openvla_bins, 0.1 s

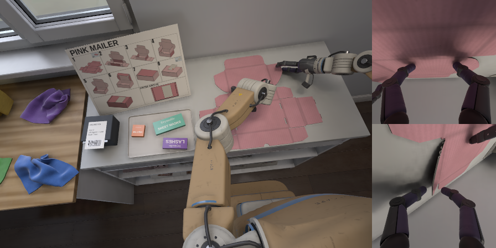R 425 -250 903, -53 -19 83, -81 -16 -56, 30, tips 0 -24 146, 0 23 147. L 259 -166 903, 0 -27 96, -99 13 4, 79, tips 0 48 146, 0 -48 146. Base. Camera 1559, -8 -40 -91

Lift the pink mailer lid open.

123 128 128 128 128 129 61 128 128 128 128 128 128 128 128 128 128 128 128 179 128 129 129 128 128 128 128 128 128
